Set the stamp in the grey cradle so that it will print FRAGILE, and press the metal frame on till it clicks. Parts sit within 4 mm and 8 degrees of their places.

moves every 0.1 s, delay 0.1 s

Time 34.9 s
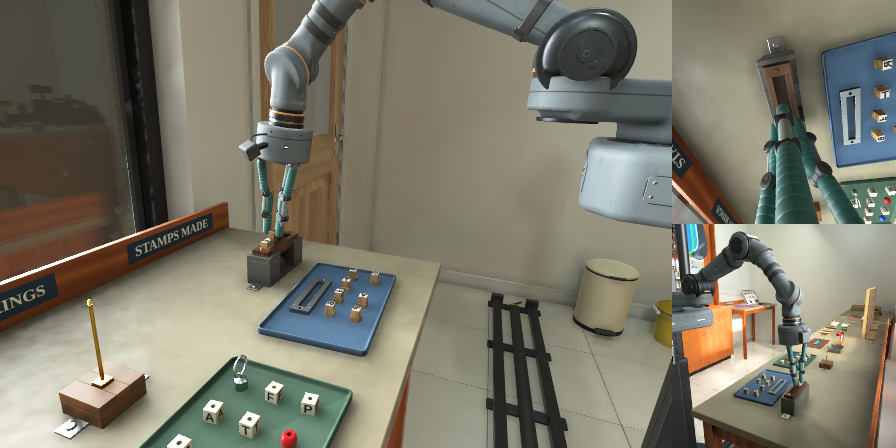C517 R473562435489599504598511517016e522450415

R501502499
R502501499
hold
R501501499500500498500
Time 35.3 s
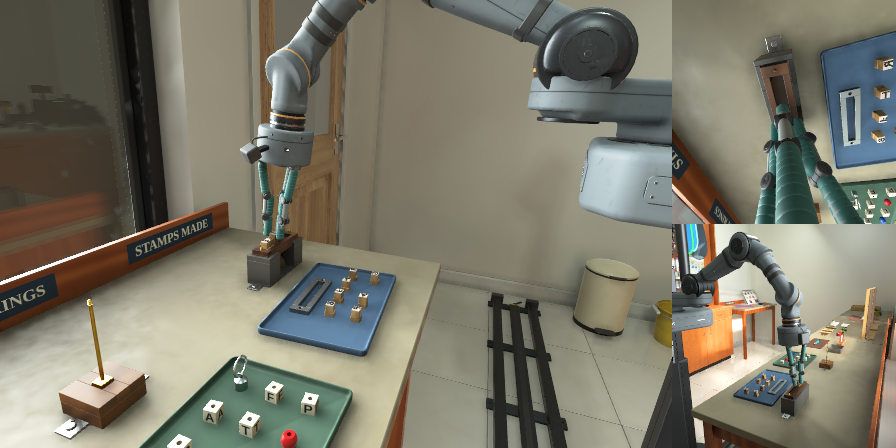C517 R473563434488599504598511517016e522451415

R500502499499500496500
R499503500497500494500
R498503500497500493500
R498503500497500494500
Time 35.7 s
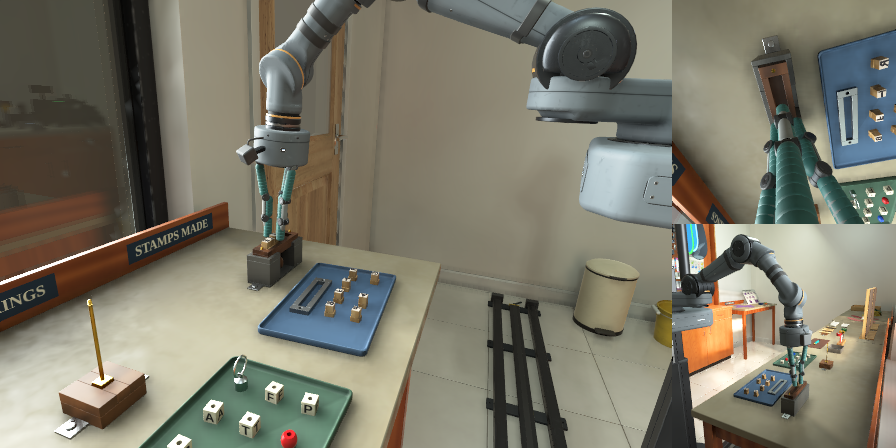C517 R473564434494600503598506517016e520453416

R498503499498500496500
hold
hold
R500500500
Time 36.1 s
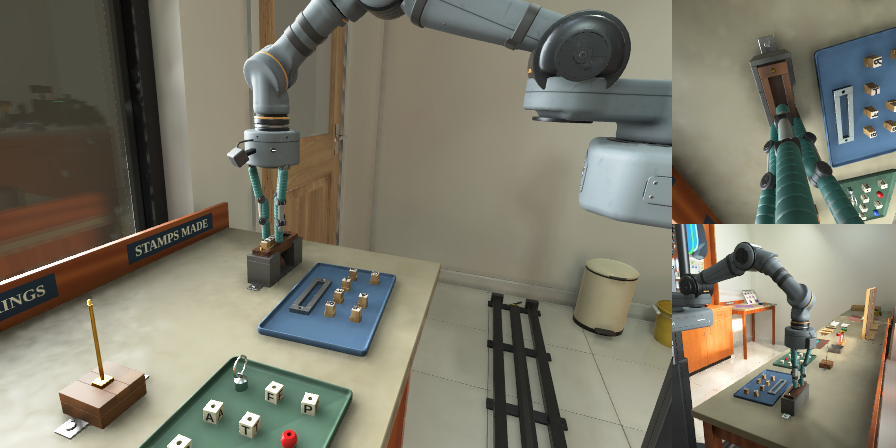C517 R472565434501600500599499517016e518459418

hold
R500500500500500500510
hold
hold
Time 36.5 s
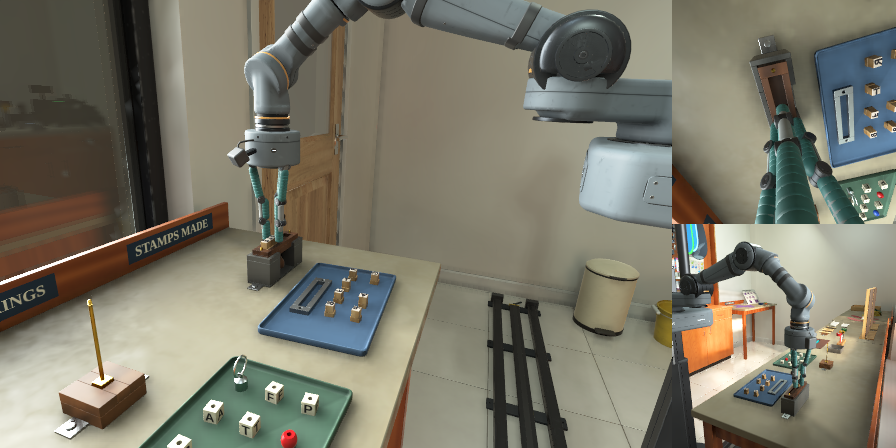C517 R472565434501600500599500517017e518458418

hold
R500499500
R500491500
R502484500
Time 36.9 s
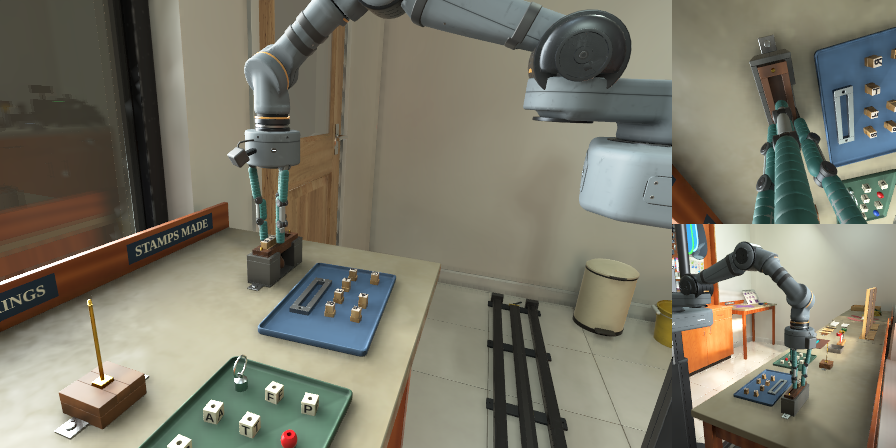C517 R472565434500600500599500517026e518458417

R510485498
R520492496
R532497493
R542500491
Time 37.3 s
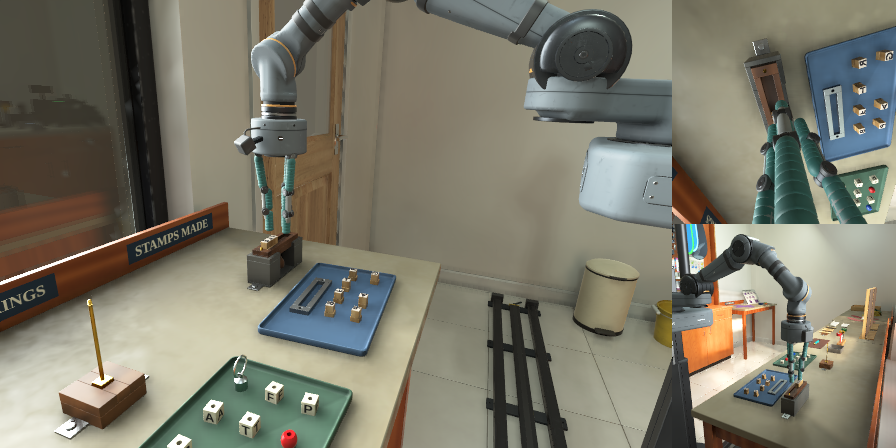C517 R476560433500600500599500517026e521452416

R549503489
R553508489
R554515488500499499500
R553521488
